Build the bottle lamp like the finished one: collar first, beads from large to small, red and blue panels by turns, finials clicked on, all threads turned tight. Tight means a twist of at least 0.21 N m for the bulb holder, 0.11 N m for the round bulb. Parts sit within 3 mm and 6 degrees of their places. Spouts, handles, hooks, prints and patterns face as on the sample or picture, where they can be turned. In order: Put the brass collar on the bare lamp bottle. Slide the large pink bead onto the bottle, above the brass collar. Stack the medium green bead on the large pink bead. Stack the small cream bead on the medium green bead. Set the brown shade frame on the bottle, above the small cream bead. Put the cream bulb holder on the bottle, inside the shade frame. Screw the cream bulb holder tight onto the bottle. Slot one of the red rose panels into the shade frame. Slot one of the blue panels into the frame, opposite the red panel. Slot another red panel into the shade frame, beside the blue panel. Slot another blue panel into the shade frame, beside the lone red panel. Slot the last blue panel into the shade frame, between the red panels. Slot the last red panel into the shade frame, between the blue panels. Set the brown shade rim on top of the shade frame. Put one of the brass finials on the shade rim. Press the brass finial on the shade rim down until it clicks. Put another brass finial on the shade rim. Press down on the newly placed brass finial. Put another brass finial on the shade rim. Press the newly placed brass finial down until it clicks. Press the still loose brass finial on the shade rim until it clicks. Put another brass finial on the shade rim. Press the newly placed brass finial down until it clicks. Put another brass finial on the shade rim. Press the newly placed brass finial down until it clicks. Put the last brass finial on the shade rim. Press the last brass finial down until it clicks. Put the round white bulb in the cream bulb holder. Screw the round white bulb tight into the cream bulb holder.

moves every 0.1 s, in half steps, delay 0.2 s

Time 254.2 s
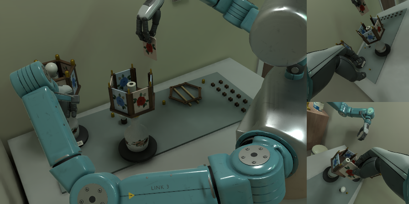C537 R490623501496600494435493424000t515540624i524554625m506554625e564611520 L436642424500600500498500400034t515478624i524429625m507429625e468632351

R471510469500484500500
R484516482500492500500
R495516493
R500512500
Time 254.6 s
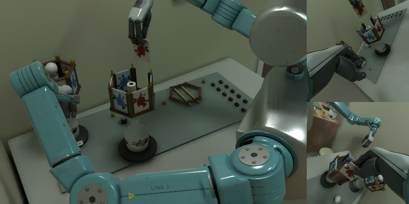C537 R484623495496600494448493415000t515540624i524554625m506554625e557610514 L436642424500600500498500400034t515478624i524429625m507429625e468632351

R500506500500500500500
hold
hold
hold
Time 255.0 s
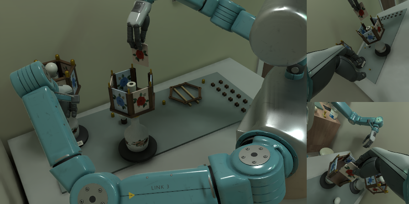C537 R483625494496600494448493415000t515540624i524554625m506554625e557611514 L436642424500600500498500400034t515478624i524429625m507429625e468632351

hold
hold
R500510500500498500500e505498504
R500520500500496500500
R502524501t500510496
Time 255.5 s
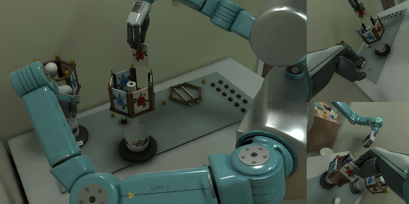C537 R483627494496600494449493414000t515540624i524554625m506554625e557611514 L436642424500600500498500400034t515478624i524429625m507429625e468632351

R502524501
R500522500
R500516500
R500508500
